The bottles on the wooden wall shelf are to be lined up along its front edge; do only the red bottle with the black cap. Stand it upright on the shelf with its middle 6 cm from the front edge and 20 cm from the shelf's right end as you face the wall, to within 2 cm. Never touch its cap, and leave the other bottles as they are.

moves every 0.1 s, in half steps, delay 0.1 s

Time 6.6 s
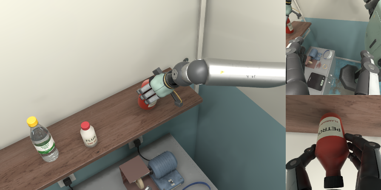C548 R491709445452575545432500426064t500456645i523532647m500537647r477531646e598647393 L499684317560543567569514429126t500576645i523426647m500426647r477426647e473691194

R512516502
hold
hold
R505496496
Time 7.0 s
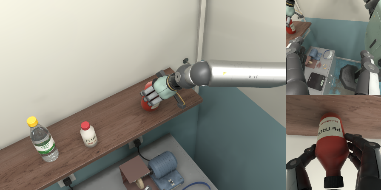C548 R493712446452576545432500427064t500456645i523532647m500537647r477531646e601649394 L499684317560543567569513429126t500576645i523426647m500426647r477426647e473691194

hold
R506498498497500499500
R503502501489500489500
R502506504479500481500
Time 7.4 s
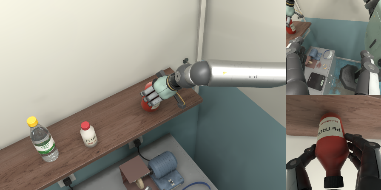C548 R493712446453577543432500427064t500456645i523532647m500537647r477531646e601649394 L499684317560543567569514429126t500576645i523426647m500426647r477426647e473691194

R499508503473502477500
R498508501473502477500
R499504498482500483500
R502502499492500492500t500536491i500481495m500475494
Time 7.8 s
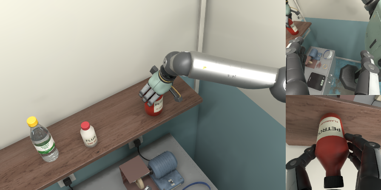C548 R493714446466589529432498427064t500456645i523532647m500537647r477531646e586651390 L499684317560543567569513429126t500576645i523426647m500426647r477426647e473691194

L510498498
R510498498
hold
hold
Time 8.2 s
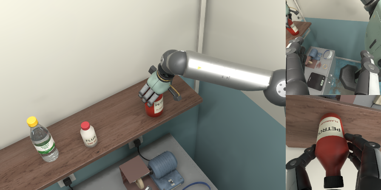C548 R493715446469592526432498427064t500456645i523532647m500537647r477531646e582652389 L499684317560543567569514429126t500576645i523426647m500426647r477426647e473691194

hold
R502502499
R504506498
R506496498
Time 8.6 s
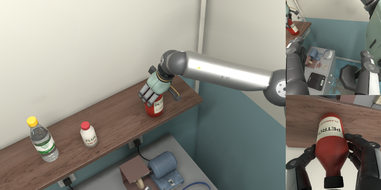C548 R492715446469591526431498427064t500456645i523532647m500537647r477531646e582652389 L499684317560543567569513429126t500576645i523426647m500426647r477426647e473691194

hold
hold
hold
hold
